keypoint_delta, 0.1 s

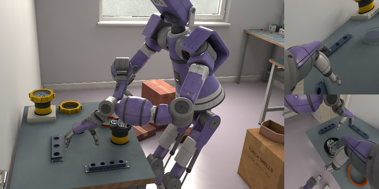R -24 656 1310, 52 85 -7, -61 31 -73, 40, tips 15 9 125, 15 84 125, 7 44 74, -10 40 66. L -215 732 1122, -3 100 5, 100 3 6, 96, tips 15 15 121, 21 -108 123, 4 -109 124, -13 -109 120. Base. Camera 794, 2 40 92, 100 -6 0

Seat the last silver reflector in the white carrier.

R501505501498501496503499503t500500500i500500500m500500499r500500500 Lt500500500i500500500m500500499r500500500
